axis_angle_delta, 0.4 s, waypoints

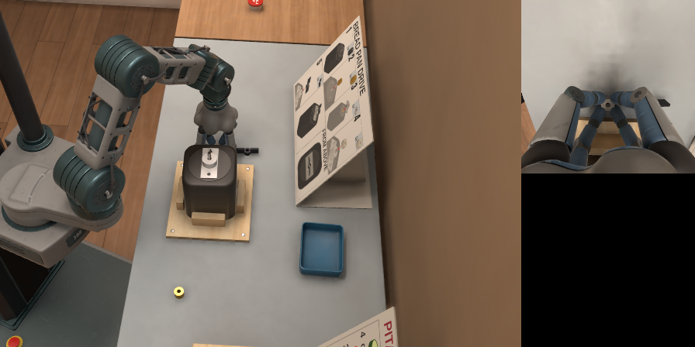R 343 375 29, 0 -1 -100, 93 -36 0, 19, tips 0 -19 157, 19 0 158, 0 19 157, -19 0 158. Base. Camera 860 -593 1360, -22 56 -80, 91 41 3

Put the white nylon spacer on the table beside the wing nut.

position: 0.0 0.0 -1.1; rotation: 0.98 -0.19 -0.06 0.4; gripper: 0.4; thumb: 0.0 0.4 -0.1; index: -0.9 0.0 -0.4; middle: 0.0 -0.8 -0.4; ring: 0.8 0.0 -0.3
base: 0.0 0.0 0.0
